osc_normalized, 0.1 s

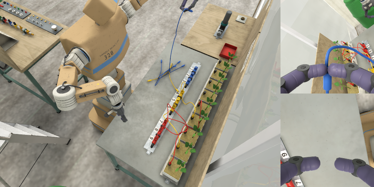R 357 -333 1040, 7 -1 -100, -94 34 -7, 18, tips 0 -17 130, 0 17 131. L 448 255 1439, 33 -91 -26, -68 -3 -73, 0, tips 0 9 130, 0 -8 132. Base. Camera 697 -679 2083, -27 45 -85, 86 51 0

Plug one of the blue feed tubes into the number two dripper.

[0.000, 0.000, 0.000, 0.000, 0.000, 0.000, 0.71, 0.000, 0.000, 0.000, 0.000, 0.000, 0.000, -0.002, -0.003, 0.028, 0.000, 0.000, 0.000, 1.00, 0.000, 0.000, 0.000, 0.000, 0.000, 0.000, 0.000, 0.000, 0.000]
